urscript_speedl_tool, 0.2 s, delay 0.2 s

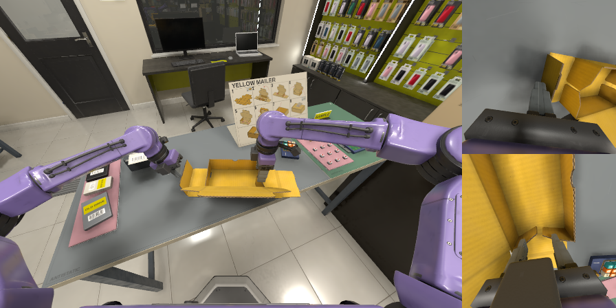R 111 458 351, 0 100 -1, 4 1 100, 51. L -188 496 360, 40 92 0, 92 -40 0, 0. Base. Head 0 46. Camera 533, 0 72 70, 100 0 0

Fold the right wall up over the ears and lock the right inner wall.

speedl(in_tool([0.000, 0.000, 0.000, 0.00, 0.00, 0.00]), a=5) # right
rq_move(117) # right
speedl(in_tool([0.000, 0.027, 0.030, 0.87, 0.02, 0.00]), a=5) # left
rq_move(255) # left
set_base([0.000, 0.000, 0.00])
set_head([0.00, 0.00])
